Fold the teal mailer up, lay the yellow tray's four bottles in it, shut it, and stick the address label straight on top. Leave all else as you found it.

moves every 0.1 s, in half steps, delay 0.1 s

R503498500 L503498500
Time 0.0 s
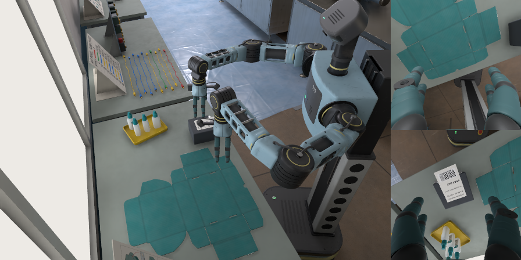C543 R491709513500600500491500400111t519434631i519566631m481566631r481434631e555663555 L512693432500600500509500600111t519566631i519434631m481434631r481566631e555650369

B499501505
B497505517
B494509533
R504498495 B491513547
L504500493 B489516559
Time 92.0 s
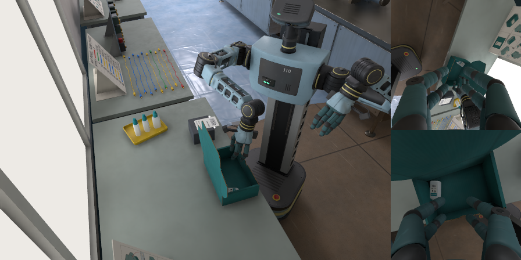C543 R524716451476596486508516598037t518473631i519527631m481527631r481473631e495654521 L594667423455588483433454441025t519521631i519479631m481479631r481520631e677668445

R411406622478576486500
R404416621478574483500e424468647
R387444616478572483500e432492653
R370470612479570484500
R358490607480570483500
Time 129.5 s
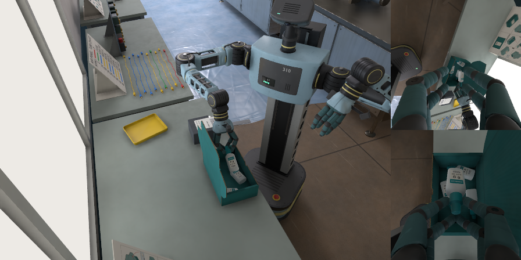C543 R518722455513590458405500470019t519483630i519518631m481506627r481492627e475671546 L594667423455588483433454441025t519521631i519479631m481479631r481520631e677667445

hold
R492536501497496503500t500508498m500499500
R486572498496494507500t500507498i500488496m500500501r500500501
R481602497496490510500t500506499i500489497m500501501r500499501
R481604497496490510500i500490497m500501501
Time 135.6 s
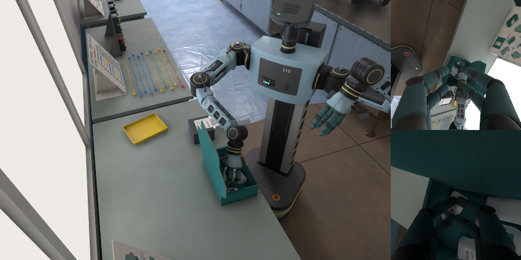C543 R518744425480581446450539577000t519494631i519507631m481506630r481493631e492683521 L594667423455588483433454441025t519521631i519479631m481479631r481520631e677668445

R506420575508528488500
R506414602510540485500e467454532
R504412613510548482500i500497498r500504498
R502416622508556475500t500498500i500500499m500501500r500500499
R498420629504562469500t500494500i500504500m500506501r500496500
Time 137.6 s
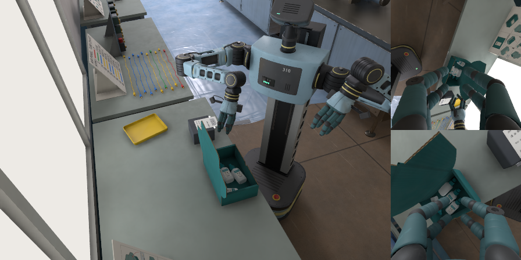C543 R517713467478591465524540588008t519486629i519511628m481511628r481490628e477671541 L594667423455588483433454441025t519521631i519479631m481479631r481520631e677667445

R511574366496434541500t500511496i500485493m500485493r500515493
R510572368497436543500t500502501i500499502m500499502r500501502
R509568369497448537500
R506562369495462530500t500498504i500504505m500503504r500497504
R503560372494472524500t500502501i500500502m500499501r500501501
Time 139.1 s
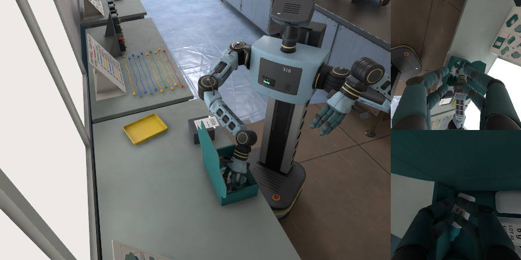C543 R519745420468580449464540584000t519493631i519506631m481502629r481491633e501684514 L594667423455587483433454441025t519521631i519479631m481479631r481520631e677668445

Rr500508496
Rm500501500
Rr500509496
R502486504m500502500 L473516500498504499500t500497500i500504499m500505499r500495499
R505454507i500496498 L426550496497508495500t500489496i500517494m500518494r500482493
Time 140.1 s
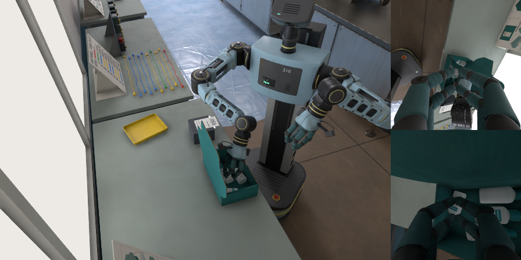C543 R520730435471583453470539587000t519493631i519506631m481506630r481493632e490676522 L566687421459590487423458451000t519508628i519495626m481493627r481506627e656673434

R494426644505542470500t500496500i500504499m500505500r500497499 L362606499494518492500t500502504i500496505m500498504r500503504
R492426642500556463500t500489500i500512500m500513501r500488500 L372608500494518492500t500498502m500501502r500499502
R491426641499566459500t500487500i500514500m500515501r500486500 L384610502494516495500t500496501i500503501m500504501r500497501
R489426642500570460500t500488501i500514501m500513501r500486501 L390610504494516495500t500494500i500504500m500505500r500495500
R489426642502572462500t500493500r500492500 L394610505494516495500t500495499i500504499m500504499r500497499
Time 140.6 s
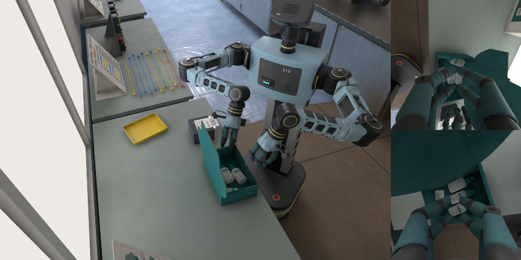C543 R518715464477590462514541590021t519481631i519518631m481519631r481481631e478671540 L540709420464593490415463462000t519508632i519492631m481493632r481507632e633680431

R492438618502560467500t500497500i500504500 L397608505495514493500t500486492i500520489m500521488r500479488
R496462574m500501500 L401604503495514493500t500475484i500535474m500536473r500464473
R499482534504518490500t500501500 L419586504495512496500t500480488i500530481m500531480r500469480
R501494511r500501500 L446558501t500488494i500520489m500521488r500479488
Rm500499500 L473530500497504500500t500495497i500510495m500511494r500489494
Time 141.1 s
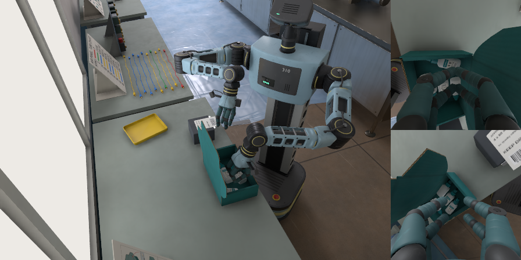C543 R517707479481593469543537583027t519478631i519522631m481522631r481478631e474670549 L521729421467594491410466471000t519504630i519494630m481495631r481505631e615686436

Lt500501500i500502499m500503498r500497498
Ri500499500 Lm500503498r500497498
Rm500499500 Li500502499m500503498r500497498
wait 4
R503500500
hold
hold
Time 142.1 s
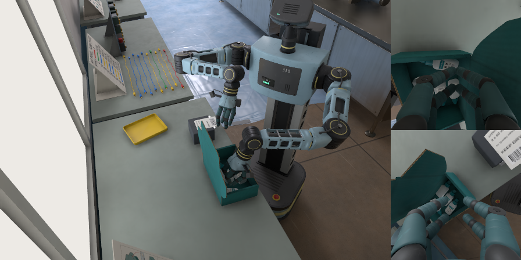C543 R517707479481593469543536583026t519479631i519521631m481521631r481479631e475670549 L520731421467594491410466472000t519507630i519493631m481493631r481506630e614686436

hold
R503498503
Lm500503498r500497498
hold
L499522502
L493564499t500498499r500497499
L490588496500502500500
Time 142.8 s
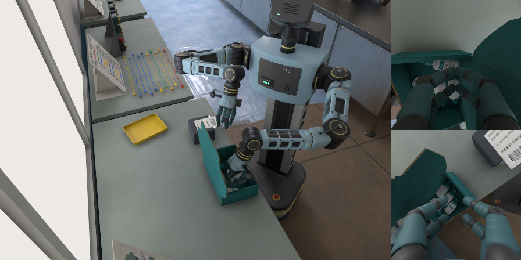C543 R517707479481593469543536583026t519479631i519521631m481521631r481479631e475670549 L519734420467594491410466472000t519507630i519493631m481493630r481506630e613688437

L491586498
L496562499
L500538503
L502522507
L498510514
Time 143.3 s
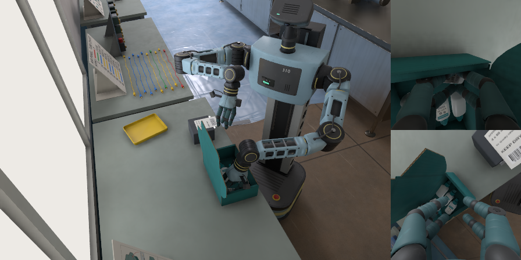C543 R517707479481593469543536583026t519479631i519521631m481521631r481479631e475670549 L518747420467594491410466473000t519506630i519493631m481493630r481507630e612693439

L496502520
L494502524
L494500524
L494500524i500502499
L496500520
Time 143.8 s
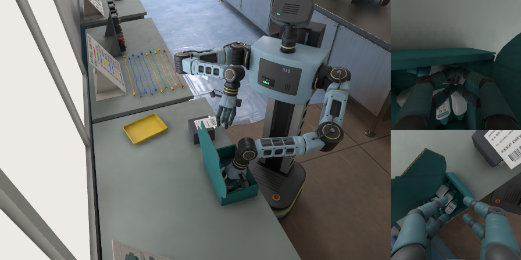C543 R517707479481593469543536583026t519479631i519521631m481521631r481479631e475670549 L517747424467594491410466473000t519507630i519494630m481493630r481507630e611693439

L498500514
hold
L500500506
Lt500498499
hold
hold
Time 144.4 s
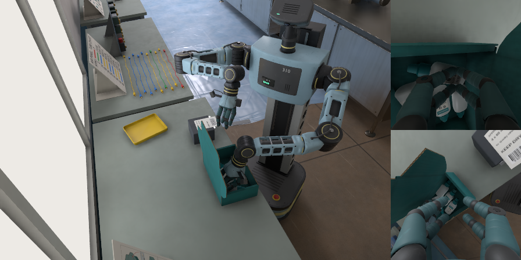C543 R517707479481593469543536583026t519479631i519521631m481521631r481479631e475670549 L516747426467594491410466473000t519507630i519494630m481493630r481507630e611693439

R502486501500500497500 L502476501
R502474501499500492500 L506446500i500501499
R500464500499500489500 L511404496502500501500
R502462501499500489500 L527374494504498501500i500502499
R502462501499500489500 L556368496511488502500
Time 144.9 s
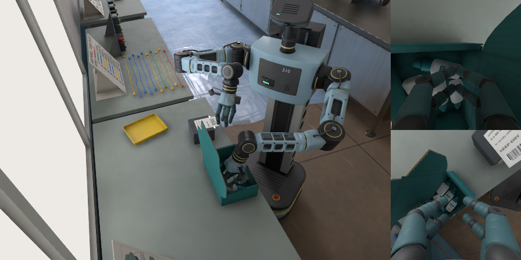C543 R517703479486594469545534583026t519479631i519521631m481521631r481479631e474669550 L517735426467594491410465472000t519507630i519493630m481493630r481507630e612688437

R502462501499500489500 L591376500519476503500m500503499
R502462501499500489500 L619388504524464503500t500502500i500499500m500499500r500501500
R502464501499500489500 L636394506527458503500t500507501i500494501m500493501r500507501
R502474501499500492500 L646400506528456501500t500514501i500487501m500486501r500514501e620466485
L649402506528456501500t500509501i500491501m500490501r500510501e622466495
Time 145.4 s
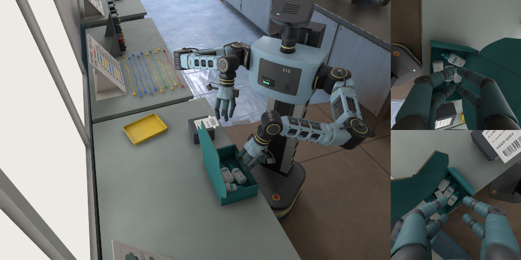C543 R517695479494595469547531583026t519479631i519521631m481521631r481479631e474667552 L540711426465594498421469447008t519513631i519488631m481488631r481512631e633682432

R502494501 L651404507528456498500t500510500i500489500m500489500r500511500
L645410508527458497500t500505500
L605436507521470497500m500496500
L557464505t500501500i500498500r500502500
hold
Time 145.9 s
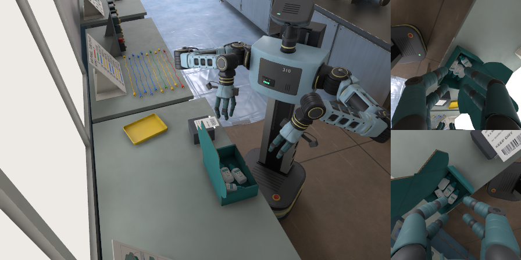C543 R518695479494595469548530583026t519479631i519521631m481521631r481479631e474667552 L566695427464593503438479425028t519522631i519478631m481478631r481522631e654676433

L503496503
Li500501500r500499500
Lt500499500m500501500
hold
hold
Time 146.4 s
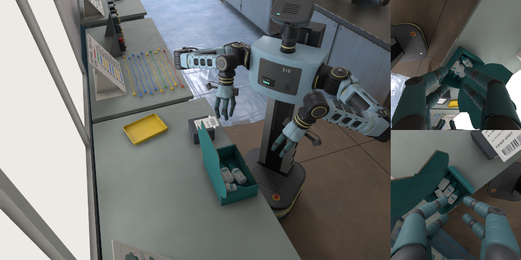C543 R518695479494595469548530583026t519479631i519521631m481521631r481479631e474667552 L566695427465594504438480424026t519521631i519479631m481478631r481522631e654676434

L500498503
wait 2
B500502497
B502509489
B504520477
B506530466
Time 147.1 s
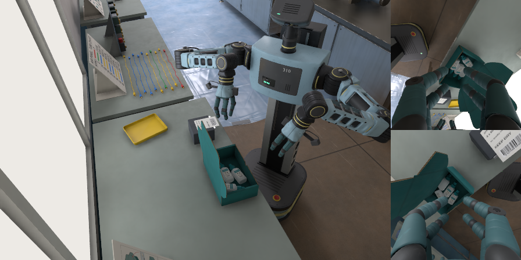C543 R517695480494595468550530581026t519479631i519521631m481521631r481479631e477667553 L564694427466594505435480426026t519521631i519479631m481479631r481521631e652676429

B508539455
B510547446
B511554438
B512558432
B514561429
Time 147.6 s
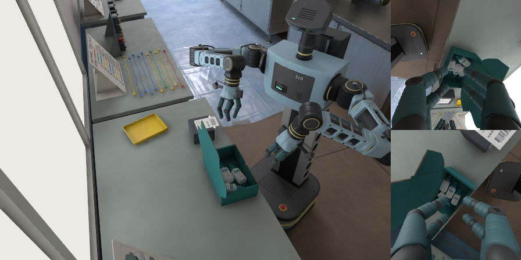C543 R522695477487595471566530569026t519479631i519521631m481521631r481479631e497667557 L556695415467594513421480441026t519521631i519479631m481479631r481521631e643676399

B515562427
R500500500 B514562427
B514560430
B513556435
B511551441
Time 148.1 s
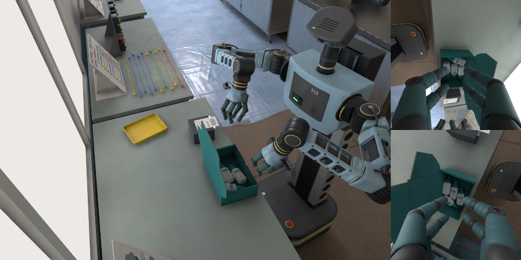C543 R526695472480595475582530549026t519479631i519521631m481521631r481479631e523667557 L543695403472594521409480464026t519521631i519479631m481479631r481521631e622676366

B509544449
B507535459
B505525470
B503516481
hold
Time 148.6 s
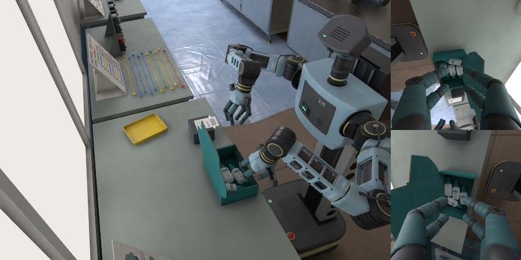C543 R527695470476595479588530537026t519479631i519521631m481521631r481479631e537667554 L535695399475594525405480477026t519521631i519479631m481479631r481521631e608676351

hold
R493500508498500499500 L495498503501500498500 B500500500
R447502518495502485500 L454502494508496485500
R394504527491506468500 L410510482514492472500
R349508538486508456500 L377522479516490466500
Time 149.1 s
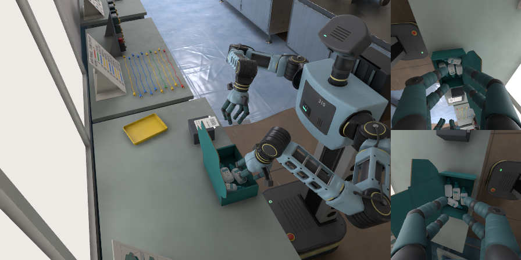C543 R521695472483596477590524535026t519479631i519521631m481521631r481479631e538668556 L529695398481594528404488476026t519521631i519479631m481479631r481521631e601676354

R334512546484510451500 L376532487514492469500
R344518538486508458500 L415526494509494481500
R368524525489508467500 L459514498
R410520511493504478500
R449514503
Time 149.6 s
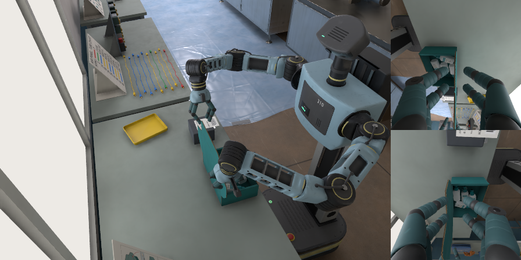C543 R491699478511594469596498529026t519479631i519521631m481521631r481479631e535671548 L512699397494594534404503472026t519521631i519479631m481479631r481521631e587675365

hold
R493502502500502500500
hold
hold
hold
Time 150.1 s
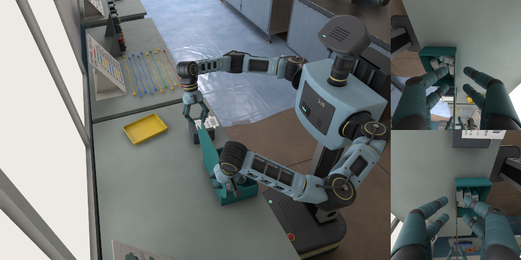C543 R488700478513594468596497528026t519479631i519521631m481521631r481479631e534671546 L512699397493594534404503472026t519521631i519479631m481479631r481521631e587675365

R504530493480500496500t500501500r500501500 L503532505519498506500
R505562488460500488500t500507498i500489497m500489497r500512496 L501562511540498512500t500492498i500511497m500512497r500488497
R506588484444500482500t500503500i500498500m500498500r500503500 L501588514558498516500t500498500i500503500m500503500r500497500
R505588486441504483500t500509497i500487495m500486495r500514495 L501588514559492517500t500491497i500514496m500514495r500486495
R507564492455526490500t500501501i500500501m500500501r500499501 L505564510542470516500t500499501i500500501m500500501r500500501
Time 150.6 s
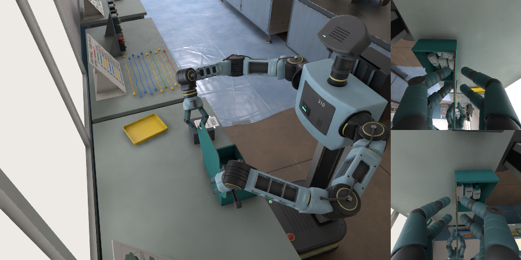C543 R488711475520581445596496529015t519483630i519515630m481515630r481485630e537682552 L511711399486581557404504471015t519517630i519485630m481485630r481515630e593686360

R510534501476552497500t500507498i500489497m500489497r500511497 L510534504520446510500t500493498i500510497m500510497r500490497
R520510504494574500500t500500502i500502503m500502503r500498503 L519508506503428503500t500486494i500521490m500522490r500479490
R530498505504584501500t500508497i500488496m500487495r500513495 L528498514496416499500t500474485i500535475m500537474r500464475
R537498503504588501500t500514494i500481491m500480490r500520490 L531498519496412499500t500479488i500528480m500532478r500471480
R538498499502590501500t500511494i500485492m500483491r500516491 L531498522499410502500t500486493i500517490m500524486r500479488
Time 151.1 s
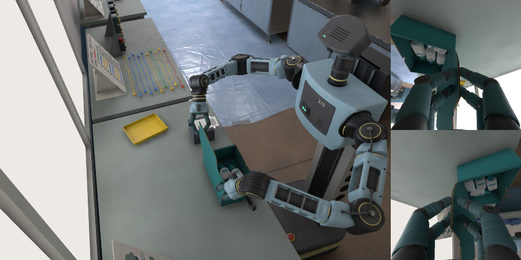C543 R491716475490577437598498482000t519489629i519504627m481509629r481494628e546685567 L514715401456577546429502429000t519509628i519497626m481493628r481506627e609689352

R539498495499592502500t500507498i500495498m500488495r500508497 L530498526500410500500t500492497i500508497m500515493r500487494
R539498489500592500500t500504499i500500501m500492497r500503499 L527498529500410500500t500494498i500504499m500512495r500491496
R536498484500592500500t500503500i500503502m500494498r500500501 L521498534498408499500t500495498i500503499m500511495r500492496
R531498477501592498500t500502500i500505502m500496499r500498501 L514500536498408499500t500496499i500501500m500509496r500494497
R527498473500594500500t500501500i500506502m500497499r500497501e448506423 L508500536499406502500t500497499i500499500m500507496r500497498
